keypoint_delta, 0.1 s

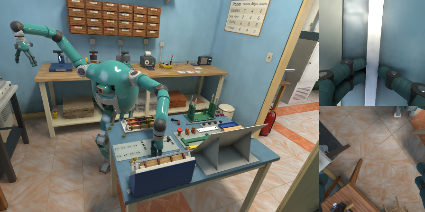R -909 398 1291, 0 100 0, 97 0 -25, 126, tips 0 -75 146, 12 74 147, -12 74 147. L 53 788 858, 0 100 -1, 44 -1 -90, 16, tips 0 17 146, 12 -16 147, -12 -16 147. Base. Camera 805, 4 45 89, 100 -9 0

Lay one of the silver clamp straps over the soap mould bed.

R500499499 L500502500493501515507500486t500478489i500516493m500517493
